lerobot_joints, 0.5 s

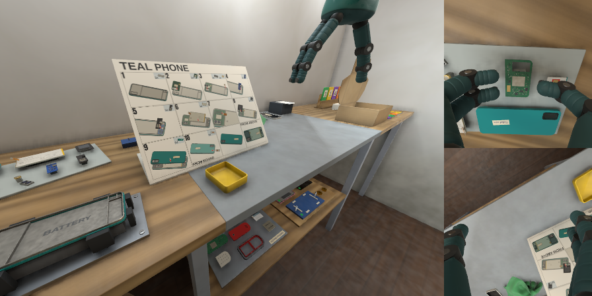R joints 98 71 -68 91 -79 98 132, 510 -282 231, 0 0 -100, 0 100 0, 126, tips 0 -75 146, 12 74 147, -12 74 147. L joints 62 88 -62 87 94 -74 -34, 456 493 48, 0 0 -100, -66 75 0, 43, tips 0 31 129, 12 -29 130, -12 -29 130. Torso joints 465. Base. Camera 199 -12 226, 90 -12 -43, -13 -99 0
{"right_j1.pos": 98.2, "right_j2.pos": 71.3, "right_j3.pos": -68.1, "right_j4.pos": 90.6, "right_j5.pos": -79.3, "right_j6.pos": 97.6, "right_j7.pos": 132.3, "right_grip.pos": 100, "right_thumb_x.pos": 0.0, "right_thumb_y.pos": -74.9, "right_thumb_z.pos": 145.6, "right_index_x.pos": 11.5, "right_index_y.pos": 73.6, "right_index_z.pos": 146.7, "right_middle_x.pos": -11.5, "right_middle_y.pos": 73.6, "right_middle_z.pos": 146.7, "left_j1.pos": 62.3, "left_j2.pos": 87.7, "left_j3.pos": -62.0, "left_j4.pos": 87.1, "left_j5.pos": 94.4, "left_j6.pos": -74.5, "left_j7.pos": -34.3, "left_grip.pos": 34, "left_thumb_x.pos": 0.0, "left_thumb_y.pos": 30.7, "left_thumb_z.pos": 129.3, "left_index_x.pos": 11.5, "left_index_y.pos": -29.2, "left_index_z.pos": 130.3, "left_middle_x.pos": -11.5, "left_middle_y.pos": -29.2, "left_middle_z.pos": 130.3, "t1.pos": 465.0, "forward.pos": 0.0, "left.pos": 0.0, "turn_left.pos": 0.0}

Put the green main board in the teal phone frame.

{"right_j1.pos": 98.2, "right_j2.pos": 71.3, "right_j3.pos": -68.1, "right_j4.pos": 90.5, "right_j5.pos": -79.3, "right_j6.pos": 97.6, "right_j7.pos": 132.3, "right_grip.pos": 100, "right_thumb_x.pos": 0.0, "right_thumb_y.pos": -74.9, "right_thumb_z.pos": 145.6, "right_index_x.pos": 11.5, "right_index_y.pos": 73.6, "right_index_z.pos": 146.7, "right_middle_x.pos": -11.5, "right_middle_y.pos": 73.6, "right_middle_z.pos": 146.7, "left_j1.pos": 61.5, "left_j2.pos": 87.0, "left_j3.pos": -62.3, "left_j4.pos": 86.6, "left_j5.pos": 93.9, "left_j6.pos": -73.5, "left_j7.pos": -34.1, "left_grip.pos": 34, "left_thumb_x.pos": 0.0, "left_thumb_y.pos": 30.8, "left_thumb_z.pos": 129.2, "left_index_x.pos": 11.5, "left_index_y.pos": -29.5, "left_index_z.pos": 130.3, "left_middle_x.pos": -11.5, "left_middle_y.pos": -29.5, "left_middle_z.pos": 130.3, "t1.pos": 465.1, "forward.pos": -0.1, "left.pos": 0.0, "turn_left.pos": 0.0}
